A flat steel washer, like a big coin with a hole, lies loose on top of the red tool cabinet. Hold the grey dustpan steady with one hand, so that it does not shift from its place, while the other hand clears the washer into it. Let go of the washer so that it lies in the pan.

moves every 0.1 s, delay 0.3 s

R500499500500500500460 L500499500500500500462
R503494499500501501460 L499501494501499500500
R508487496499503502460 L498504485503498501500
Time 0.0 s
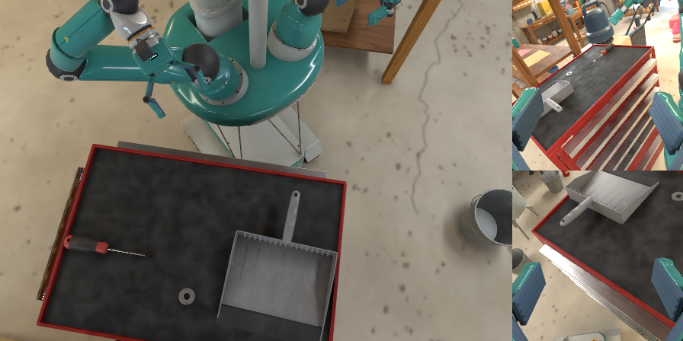C571 R461689355551550430415518451096e382712397 L550679405419507442448536577096e556662497

R512483493499505503500 L497507480505497502500
R513484489500506503464 L497508478506496502500
R512486488500506503500 L497507479506496502500
R513487486500505502500 L497507479506496502500
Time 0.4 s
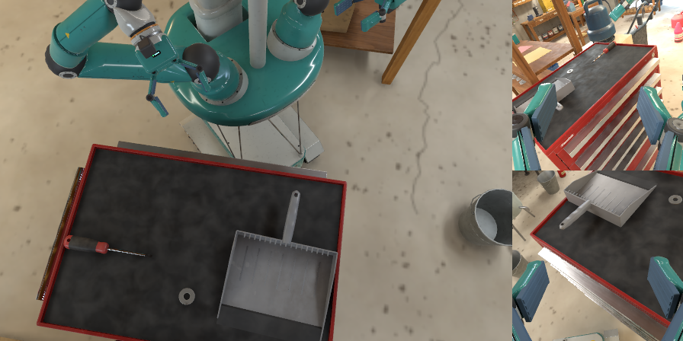C571 R464685353546551427412515455079e385704400 L549681400420508440445532577061e558662495

R515489476500507503500 L496511470509494503500
R515491466501510505500 L494515463513492503500
R512496459502512506500 L494516461514491504500
R507502454503512505500 L494516461514490504500
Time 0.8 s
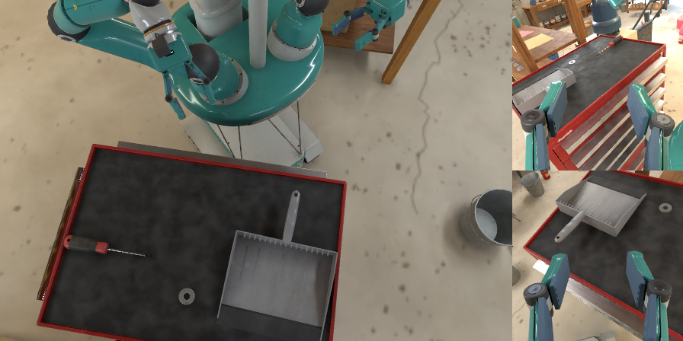C571 R470679344535554423407511465054e393688414 L547686387425514435438520576058e562662490

R500508451503511504500 L493516462515490504500
R494512452502511504500 L493516464515490504500
R490515453502510504500 L493516466515490504500
R488517453503510503500 L493516467515490505500
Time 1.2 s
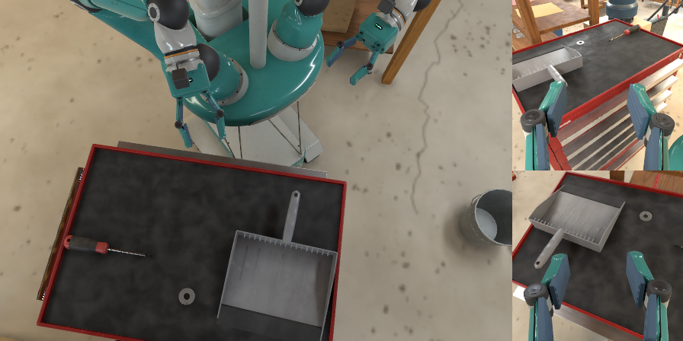C571 R473680327519559422402505480054e412671418 L544693373432523430429502570058e566661480

R488520454502508502500 L492516467514490505500
R489522455502507502500 L492517467514490504500
R488524457502506502500 L491518467515490504500
R487525457501505502500 L491519467515490504500
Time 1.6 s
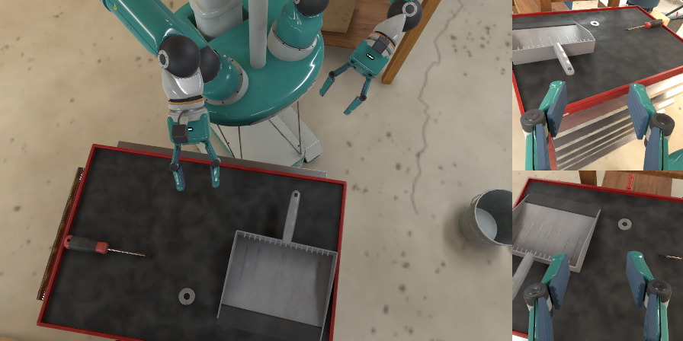C571 R468688306506563423400501494054e426663411 L541700358440534428421483558058e567661469

R486527459501504501500 L491520467514490504500
R485528461501503501500 L490521467514491504500
R485529463501503500500 L488524466514491504500
R486530464500503500500 L487526466514491504500
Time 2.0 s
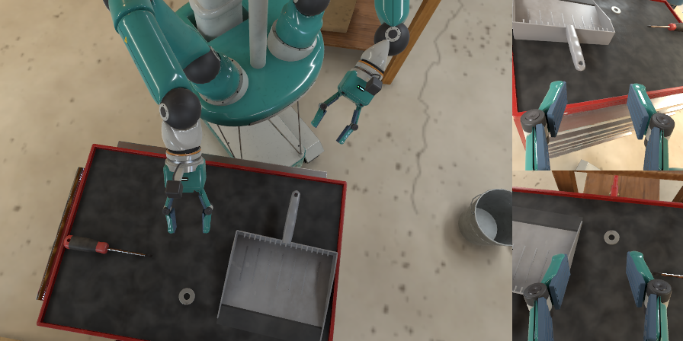C571 R462702286498566425400499502054e435661398 L537710342448548429414466539058e566662455

R489529468 L487525469512492504500
R492525473500500500500 L488522474510493503500
R496518480500500499500 L490517481507495502500
R499513486499500499500 L493512487504496502500
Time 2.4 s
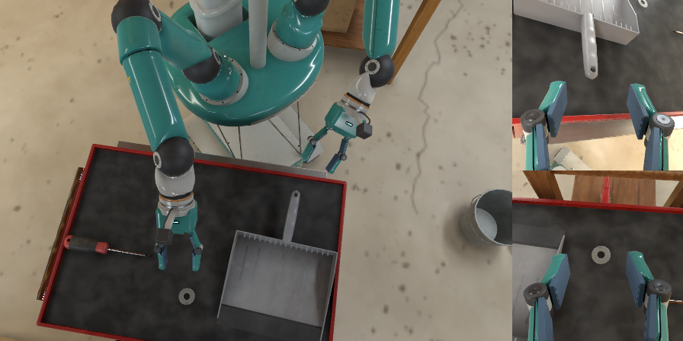C571 R457713272496567426400499505054e440664384 L532720329453558433413456523058e563667438

R501506493499499500500 L496506493502498501500
R501501498
hold
hold
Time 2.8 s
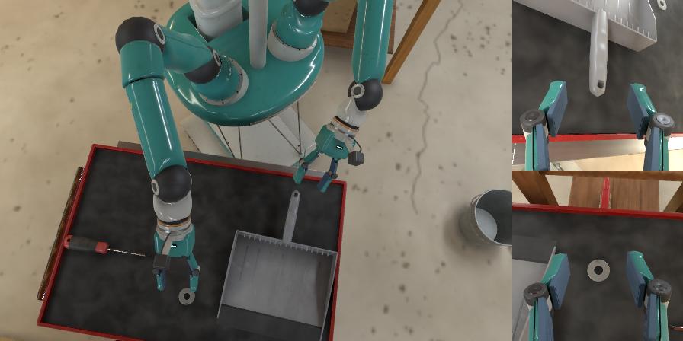C571 R456720265497567426400500504054e441667377 L529726323455562435413452514058e560671429

hold
hold
hold
R500497501 L499497501
hold
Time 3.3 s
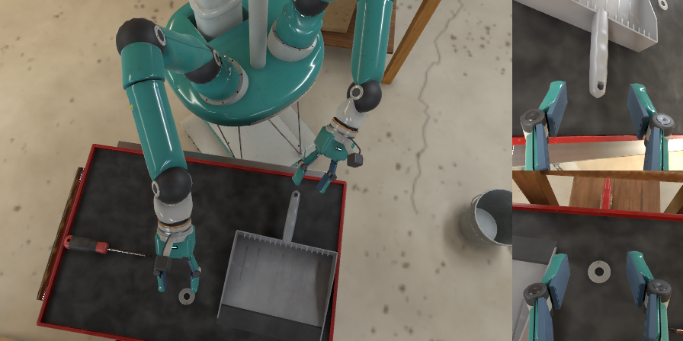C571 R457720265497567426400500504054e441667377 L529726323455562435413452514058e560671429

hold
hold
R499506499 L496506496
R499513497 L491513491
R499521495 L487517487
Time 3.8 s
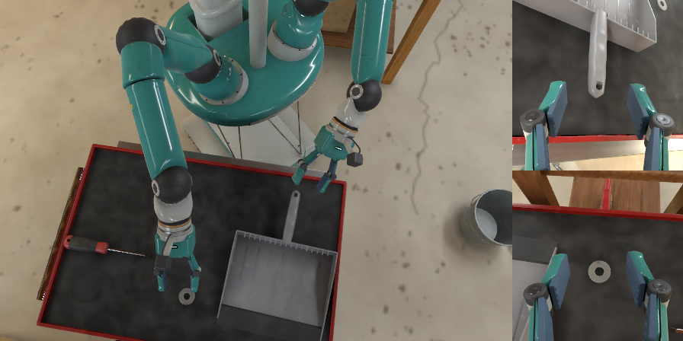C571 R457720265497567426400500504054e441667377 L529726323455562435413452514058e560670430

R499525494 L487518486
R500525495 L489516489
R500522496 L491513491
R499517497 L492509494
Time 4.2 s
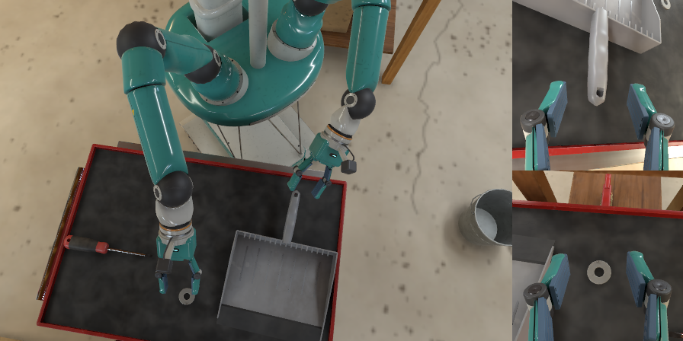C571 R456727264497567426400500504054e442669374 L525732319455562436413452514058e558674423

R499512498 L494506495
R500506499
hold
hold
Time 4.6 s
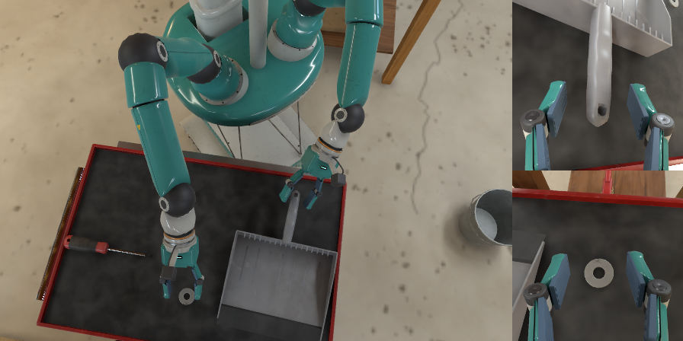C571 R456737262497567426400500504054e442671370 L521738314455562436413452514058e556677419

hold
hold
hold
R499506498 L500499501500500500460
R499514497 L499499501500500500460
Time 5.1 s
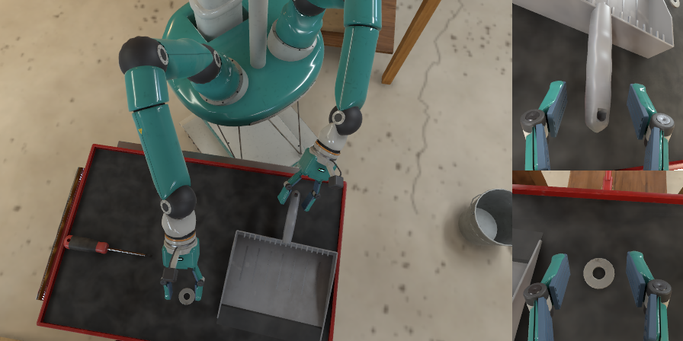C571 R456737262497567426400500504054e442671370 L521738314455562435413452514058e556677419

R499518497 L499499500500500500460
R499516497 L500499500500500500460
R500512499 L500499500500500500460
R500508500 L500498501500500500470
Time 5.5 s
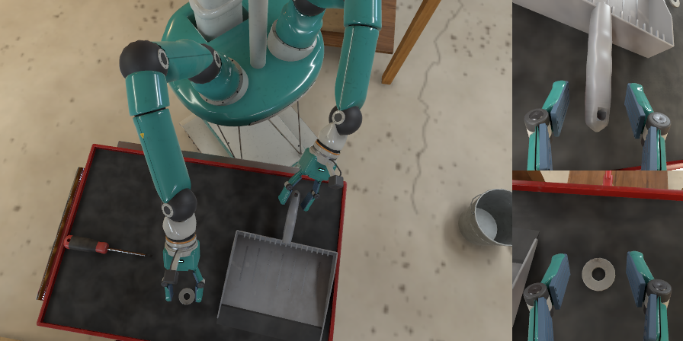C571 R456743260497567426400500504054e442673367 L521738314455562435413452514036e556677419

R500504500
hold
L499499500
hold
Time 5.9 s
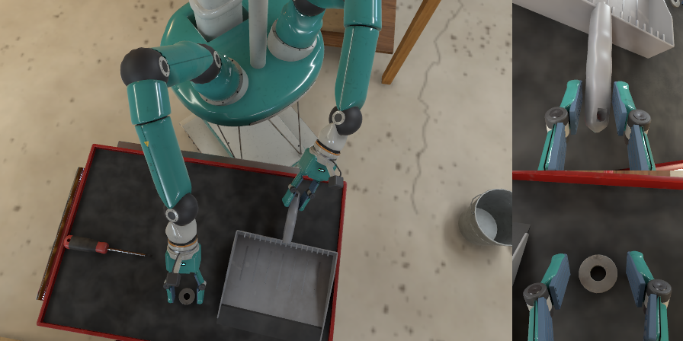C571 R456746260497567426400500504054e442674365 L521738314455562435413452514029e556677419

hold
hold
R500499501500500500490
R500499501500500500490
R500499500500500500490
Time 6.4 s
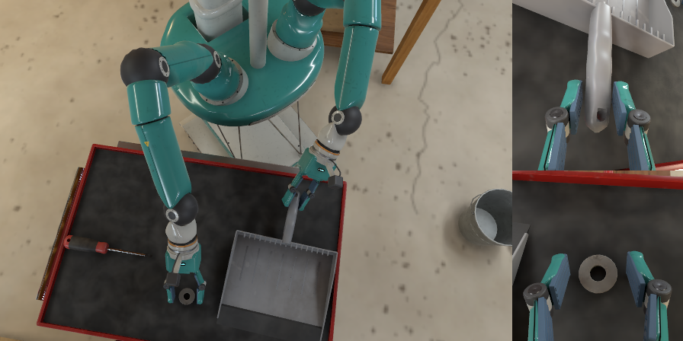C571 R456746260497567426400500504054e442674365 L521738314455562435413452514028e556677419

R500500500500500500490
R500500500500500500490
R499500500501500500490
R499501500501500500461
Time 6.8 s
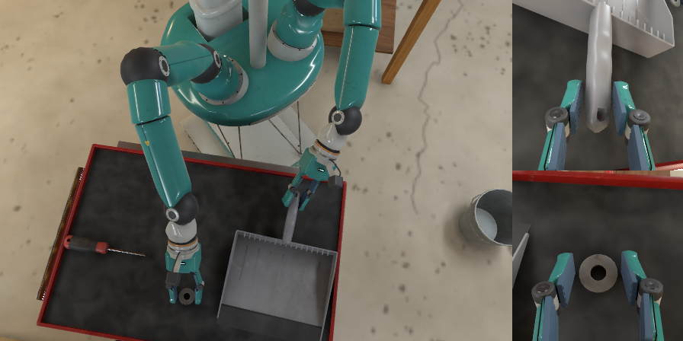C571 R456746260497567425400500504044e442674365 L521738314455562435413452514028e556677419

hold
hold
hold
hold
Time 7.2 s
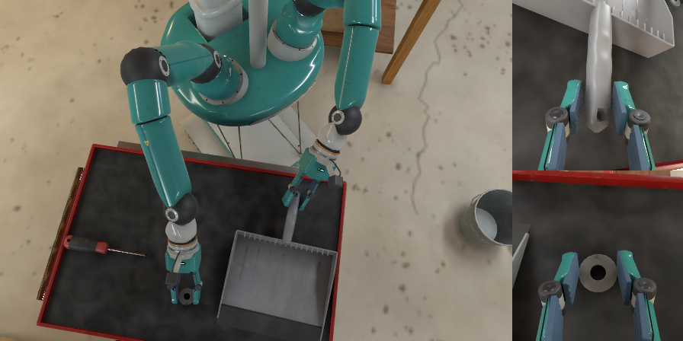C571 R456746260497567426400500504036e442674365 L521738314455562436413452514028e556677419

hold
R500491500
R502481500
R505469500
R509466501
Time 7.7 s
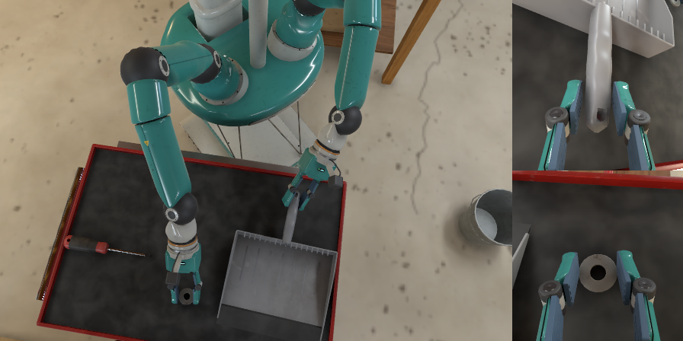C571 R456746260497567426400500504036e442674366 L521738314455562436413452514028e556677419

R510470501
R510479501
R506488501
hold
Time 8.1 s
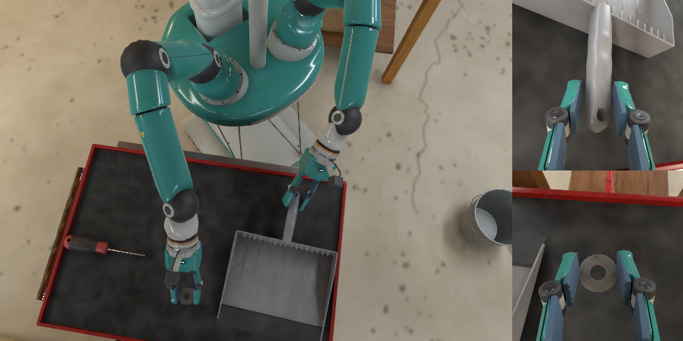C571 R459734260497567426400500504036e443671369 L521738314455562435413452514028e556677419

hold
R500499500
hold
hold
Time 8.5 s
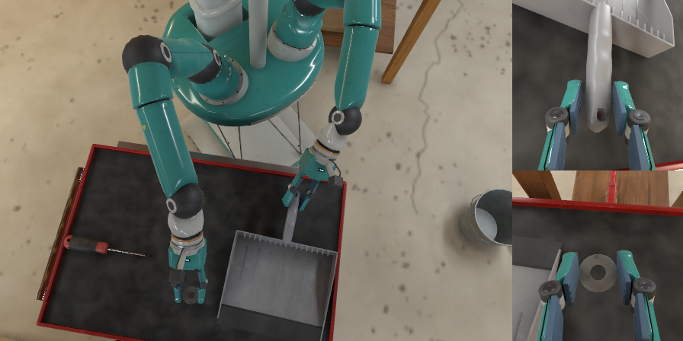C571 R461730260497567426400500504036e444670370 L521738314455562435413452514028e556677419

R508494501500499500500
R518489502500498500500
R529485504501496500500
R538485505502494500500
R545487506502492500500
R548491506502491500500
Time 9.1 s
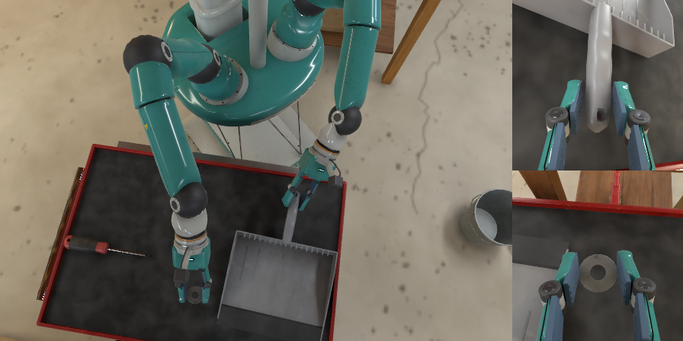C571 R466728261499567426400500502036e446670370 L521738314455562435413452514028e556677419

R549500506503490500500
R547509506503491500500
R539519504502492500500
R530526501501493500500
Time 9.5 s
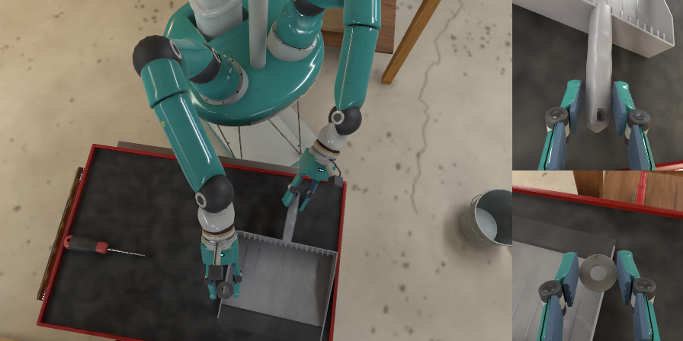C571 R486723263507570429401500490036e452670368 L521738314455562435413452514028e556677419

R520529500501494500500
R512528499501496500500
R506524499501498499500
R503519499
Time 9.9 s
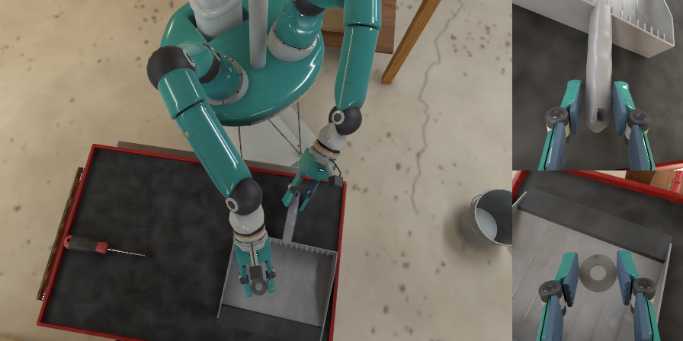C571 R502734264515572432402499478036e457673363 L521738314455562435413452514028e556677419

R501514500
R500510500
hold
hold
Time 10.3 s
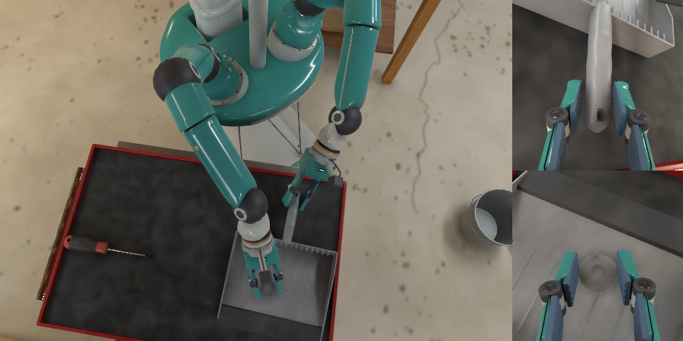C571 R504743264517573433403500476036e459676360 L521738314455562435413452514028e556677419

hold
R500500500500500500517
hold
hold
